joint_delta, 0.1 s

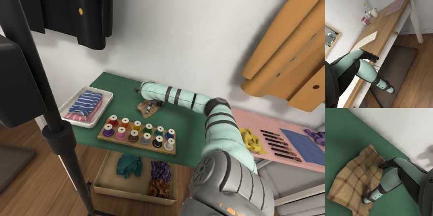R joints 31 84 -22 96 85 -114 149, 484 -571 12, 0 0 -100, -3 -100 0, 81, tips 12 -14 102, 18 86 105, 3 95 104. L joints 90 63 -55 95 88 -98 90, 666 220 168, 0 0 -100, -99 -16 0, 81, tips 13 10 103, 18 -89 104, 3 -89 105. Torso joints 110. Base. Head -55 30. Camera 213 -75 497, 31 -71 -63, -78 -57 26

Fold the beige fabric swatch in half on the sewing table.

R501498498503501498505494t500506502i500500500m501496501 L500499500499500500500500 B500500500
